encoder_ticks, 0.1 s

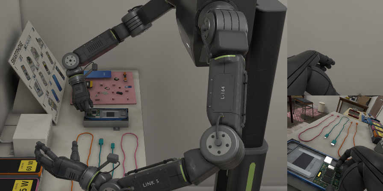R joints 33 42 -57 61 103 -75 -77, 404 -251 40, -39 5 -92, 12 99 0, 25, tips 13 12 91, 14 63 92, 5 37 57, -8 35 51, -18 34 46. L joints 6 49 -31 78 19 47 114, 511 270 249, 30 -94 17, -91 -34 -23, 81, tips 13 10 103, 18 -89 104, 3 -89 105, -11 -90 102, -24 -88 86. Torso joints 879. Base. Camera 450 1328 971, -13 -87 -48, -99 14 3
2426,2522,1402,2740,3219,1200,1167,25,13,12,91,14,63,92,5,37,57,-8,35,51,-18,34,46,2112,2600,1695,2938,2264,2584,3346,81,13,10,103,18,-89,104,3,-89,105,-11,-90,102,-24,-88,86,879,0,0,2048

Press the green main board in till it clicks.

2401,2571,1402,2836,3215,1267,1176,23,13,15,91,14,62,92,5,37,60,-8,35,53,-18,34,48,2111,2601,1695,2940,2265,2583,3346,81,13,10,103,18,-89,104,3,-89,105,-11,-90,102,-24,-88,86,879,0,0,2048
